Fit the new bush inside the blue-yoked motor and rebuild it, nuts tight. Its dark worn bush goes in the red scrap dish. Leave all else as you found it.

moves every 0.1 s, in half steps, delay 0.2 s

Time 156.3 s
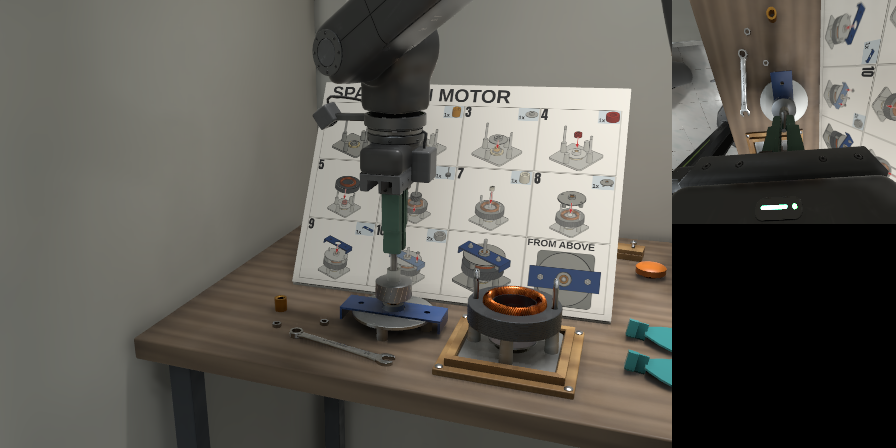C517 R515571448500600500538500593007e549455383

R501506498
R501504498
hold
R501504498500500500517
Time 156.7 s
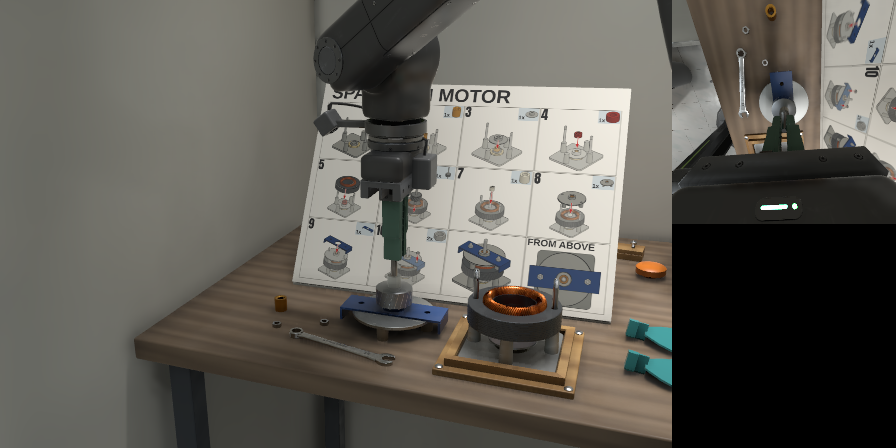C517 R515573448500600500538500593007e548455384

hold
hold
hold
hold
hold
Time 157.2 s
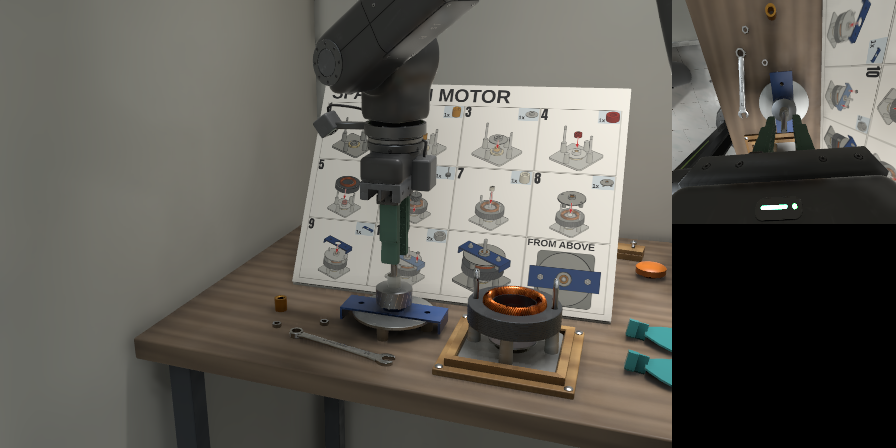C517 R515573448500600500538500593024e548456385

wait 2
R501478498
R501456498
R501446498
R505448497500500500540
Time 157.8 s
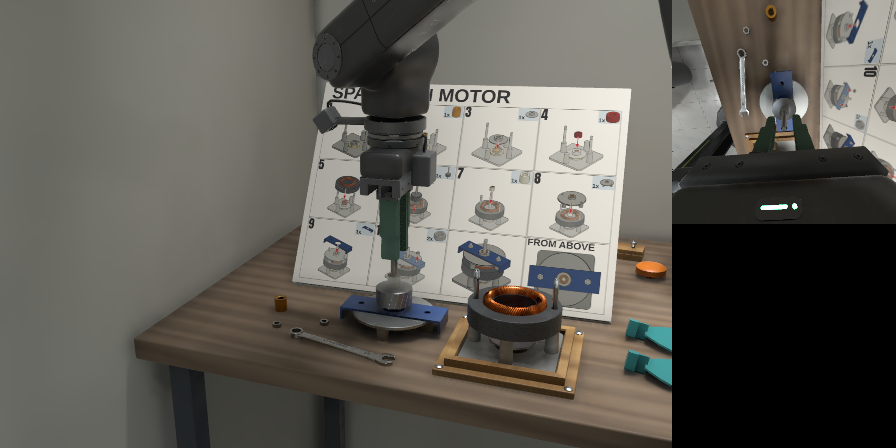C517 R515572448500600500538500593024e549455384

R520462488500500500540
R538482474500500500540
R556502460500500500540
R569518450500500500540
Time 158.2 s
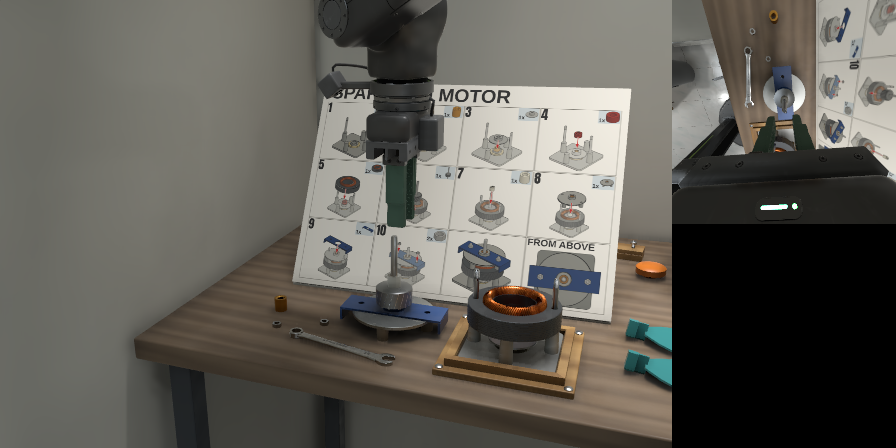C517 R518561446500600500538500593031e553452379

R578526446500500500540
R579528445500500500540
R575530447500500500525
R567534453
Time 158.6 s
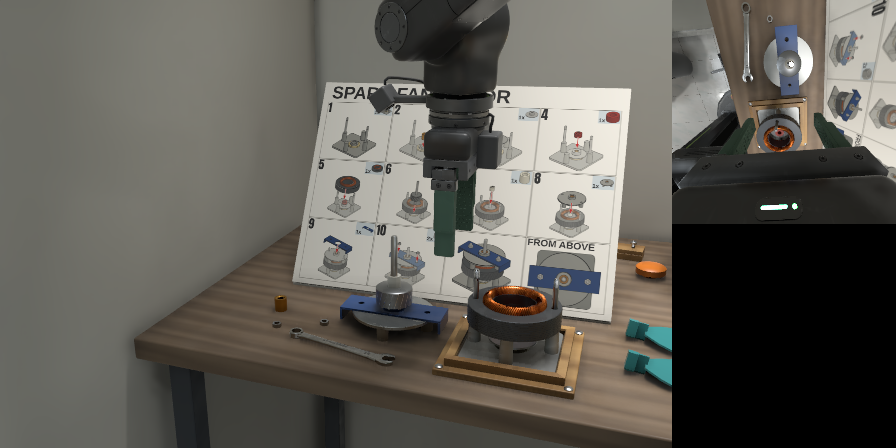C517 R531565437500600500538500593085e561448372

R549536467
R528534481
R512520491
R505506497
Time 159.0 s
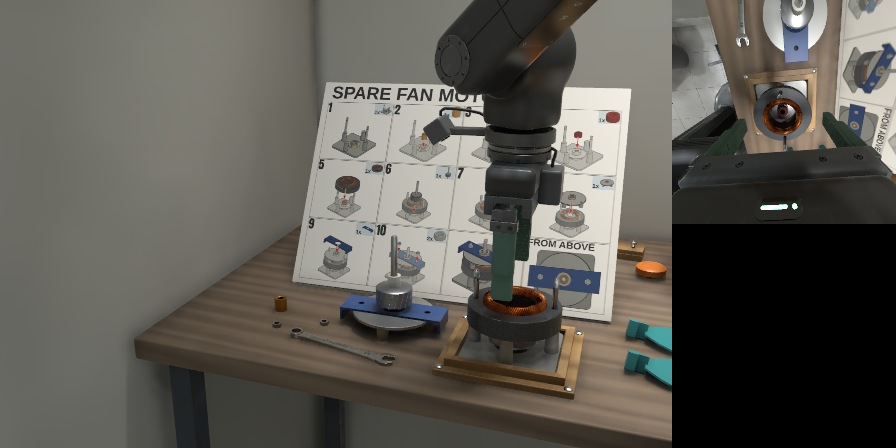C517 R545573427500600500538500593110e566446368

hold
hold
R500498500
hold
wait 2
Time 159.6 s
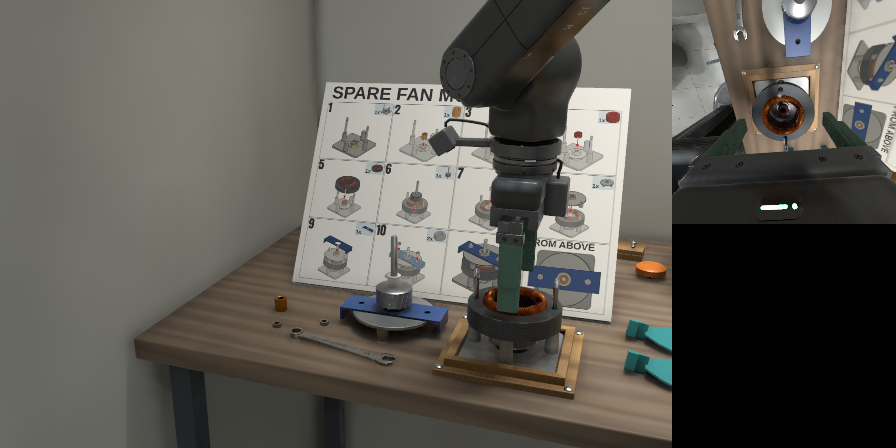C517 R546575427500600500538500593110e566446369

R501516498
R498530499
R498536499
R500534500
R501526498
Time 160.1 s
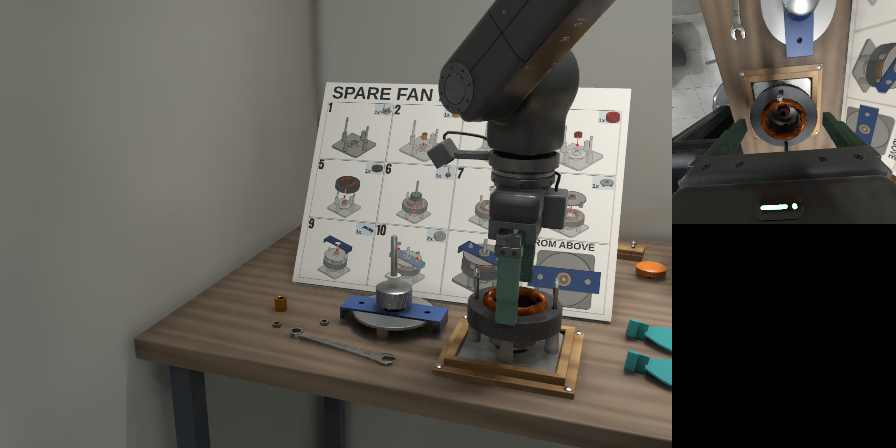C517 R546578427500600500538500593110e564447372

R501516498
R501508498
hold
hold
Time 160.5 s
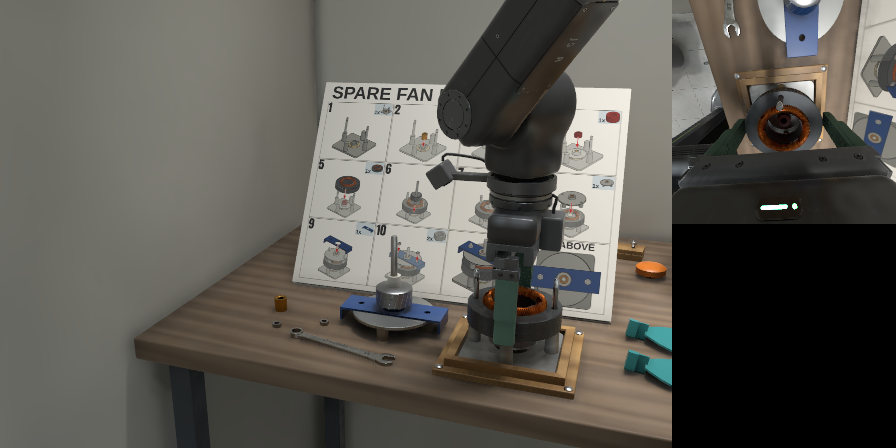C517 R546584427500600500538500593110e561449376

R501498498500500500460
R501498498500500500460
R501498498500500500460
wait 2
R503500500500500500490
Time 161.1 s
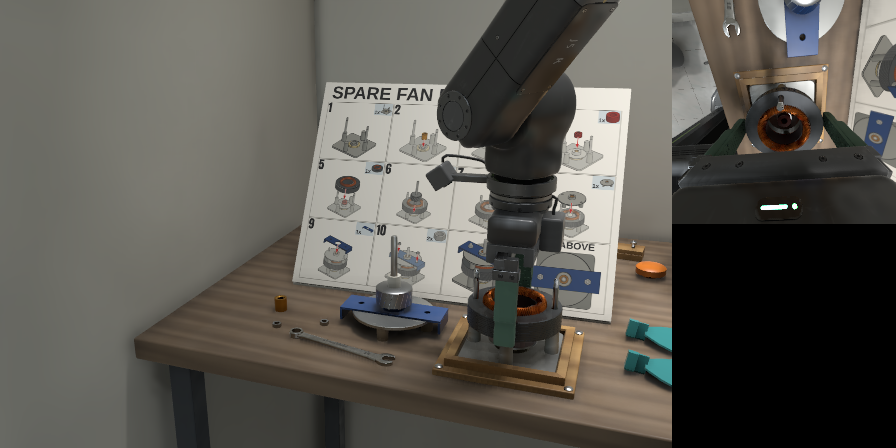C517 R546584427500600500538500593103e560449376

R503500500500500500490
R502500501500500500490
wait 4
R503478500
R503454500
R500434500
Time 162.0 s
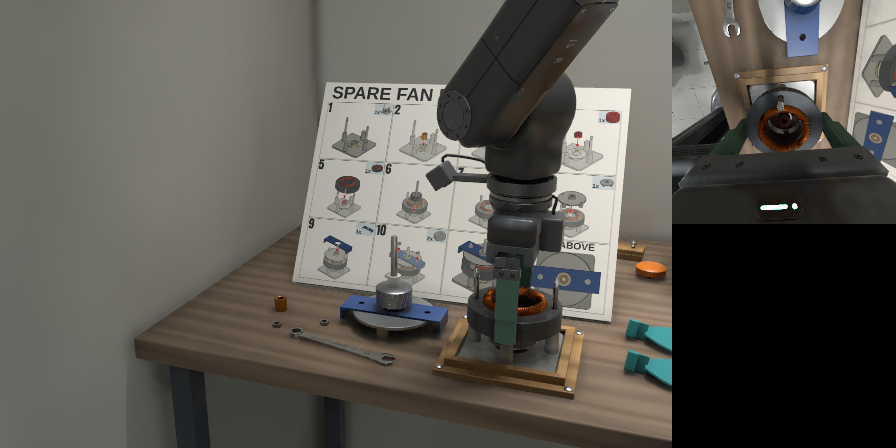C517 R546584427500600500538500593099e560449376

R500422500
R500422500
R496432499
R474448507
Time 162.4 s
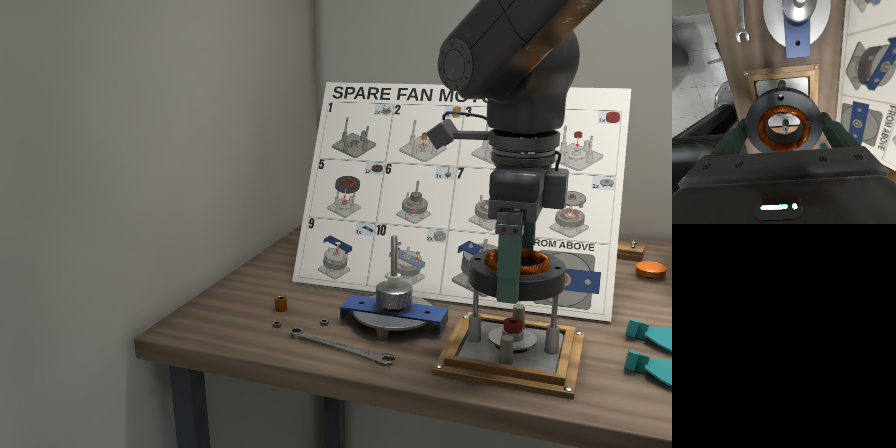C517 R546571427500600500538500593099e566446368

R448462515
R421478522
R403492526
R397500528
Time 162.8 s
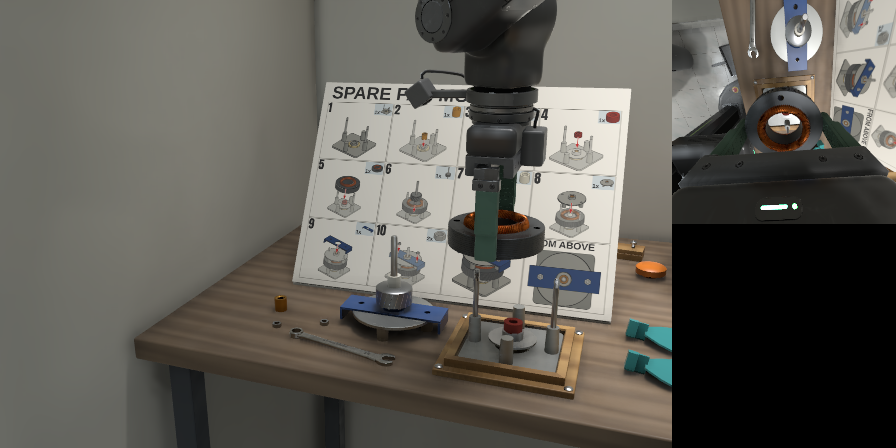C517 R538562429501600500538500593099e568445363

R395500530
R397498528
R397498528
R397500528
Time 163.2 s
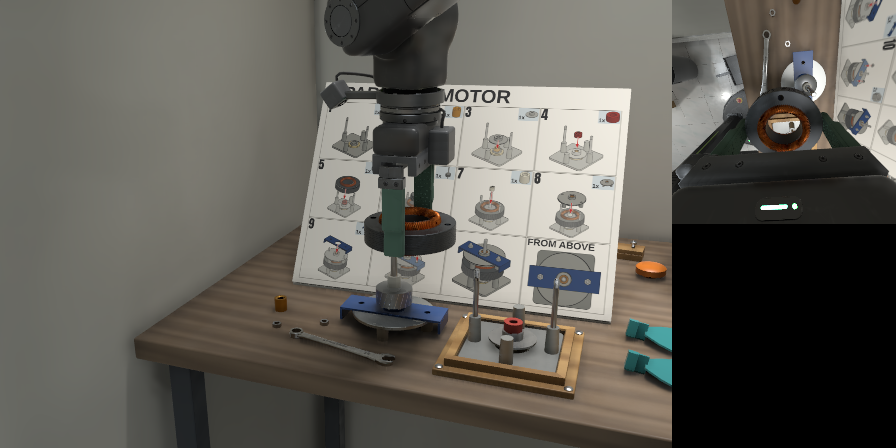C517 R515563435501600500538500593099e557449371

R398500529
R398498529
R397498528
R397498528
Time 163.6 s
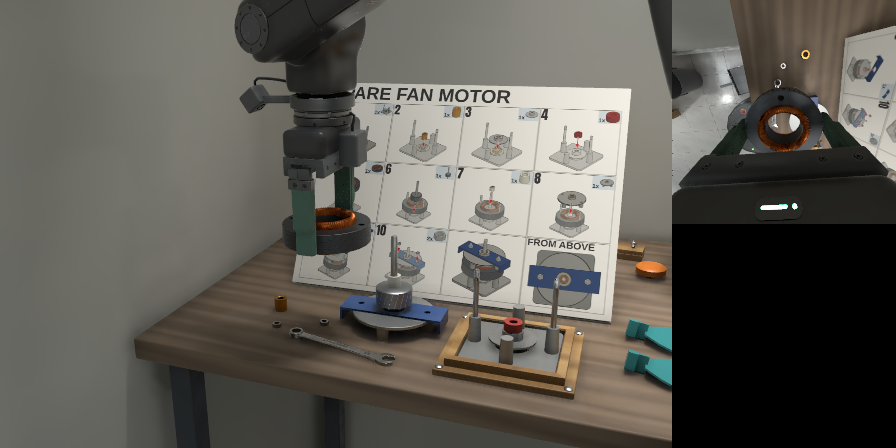C517 R492564441501600500538500593099e543455379

R399502528
R411518526
R426538520
R455566513
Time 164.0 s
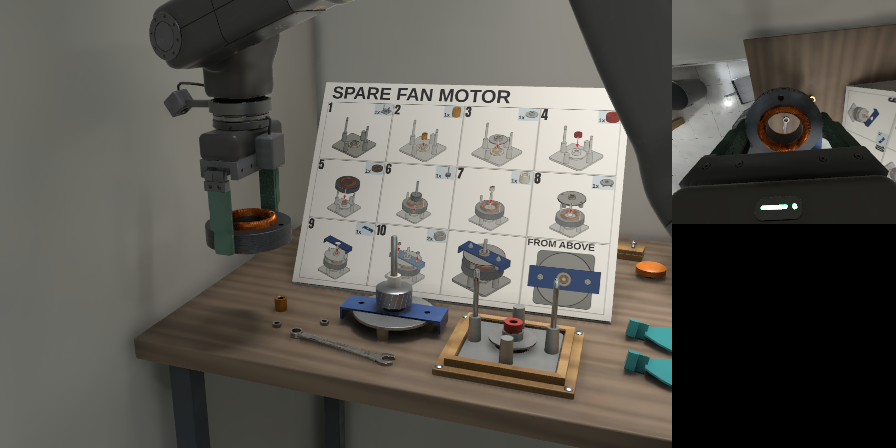C517 R470566447501600500538500593099e528465385

R481584505
R497582500
R503564500
R504540498
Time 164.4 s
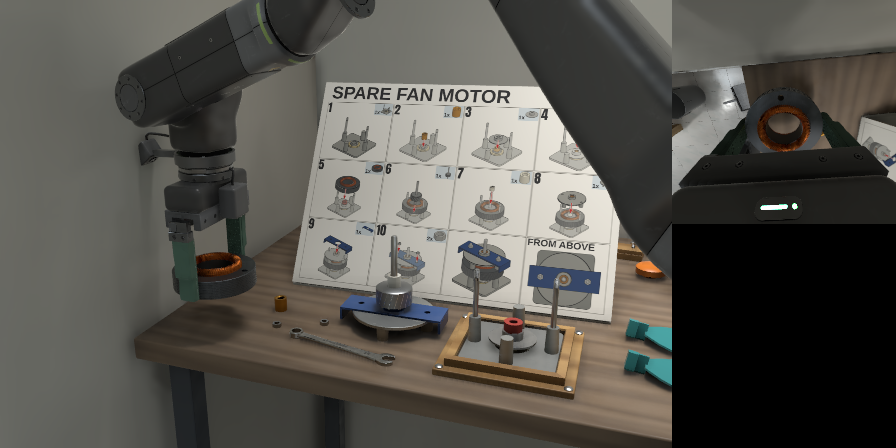C517 R461581450500600500538500593099e517477391

R504522498
hold
R503502500500500500511
hold
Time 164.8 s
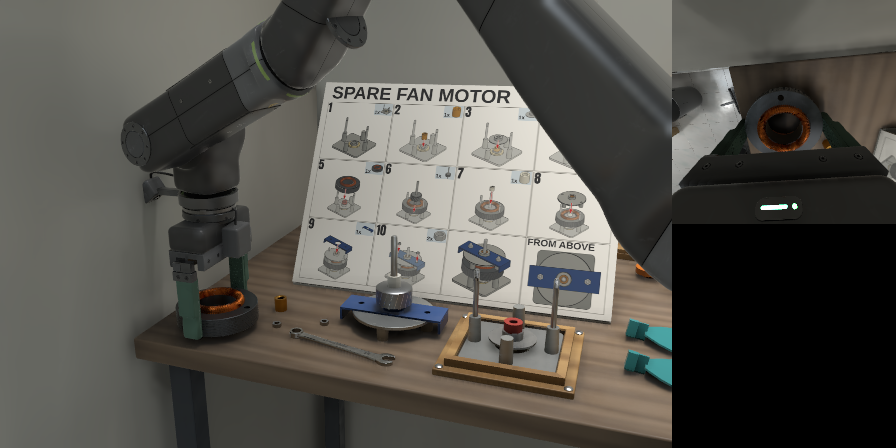C517 R461592450500600500538500593099e513481393

hold
hold
hold
hold
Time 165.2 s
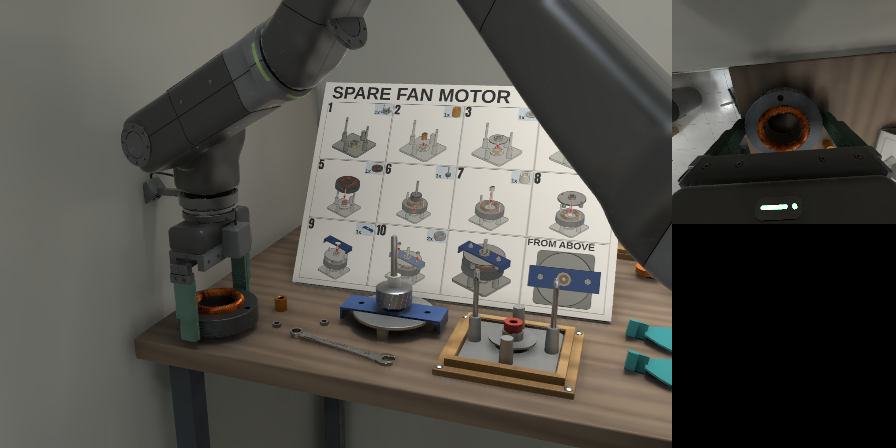C517 R461593450500600500538500593110e513482394

hold
R501478498
R501456498
R501442498
R507438498500498500460
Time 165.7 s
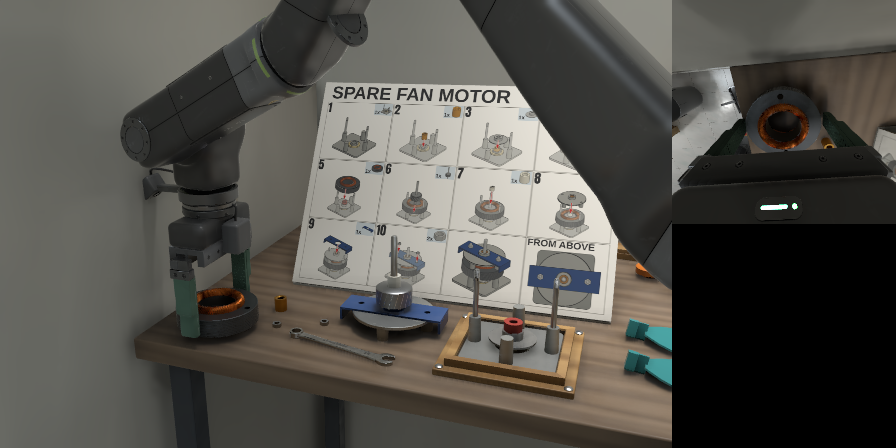C517 R461591450500600500538500593110e513481393

R525438491500492500460
R547442486500486500460
R573454478500482500460
R591468475500482500460
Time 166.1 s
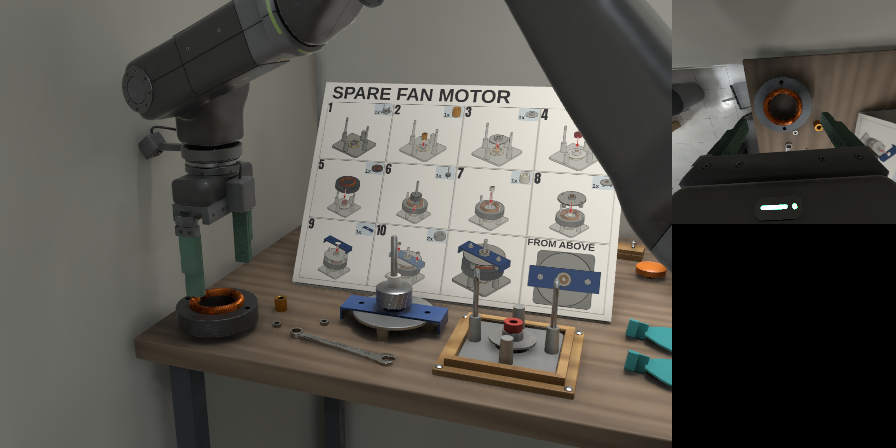C517 R464577449500600500534500594094e519475390

R598476473500484500461
R599478471500484500500
R599478471500482500500
R599478474498482499500
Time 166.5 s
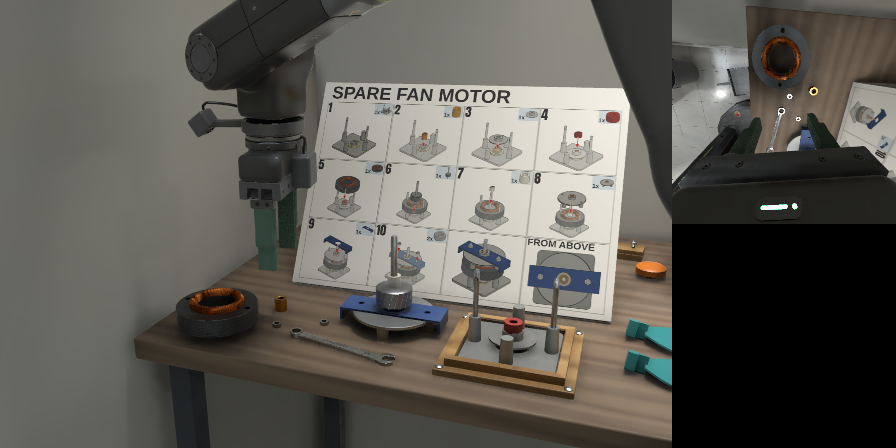C517 R483570444500600500521500598054e532463384

R599478474498484499500
R599480471501484498500
R599478471501482498500
R599478471498482499500
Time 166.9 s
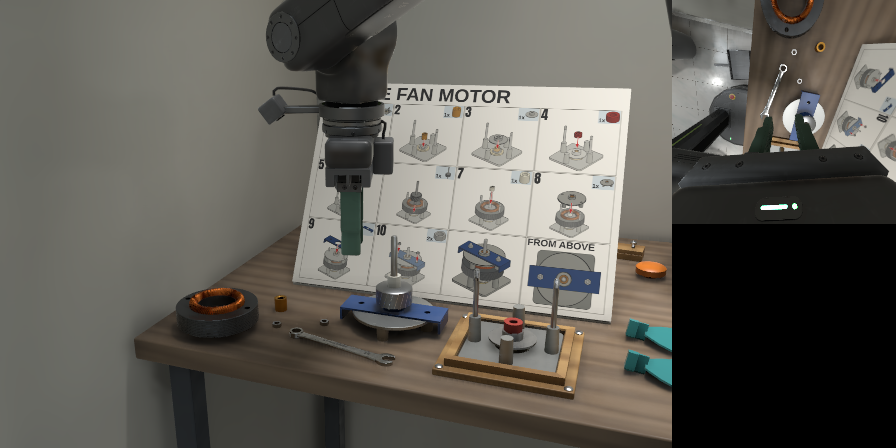C517 R502566439499600500510500599031e546453378

R598480473498484499500
R598480473500484500500
R598484473501482498500
R592492473501482498500
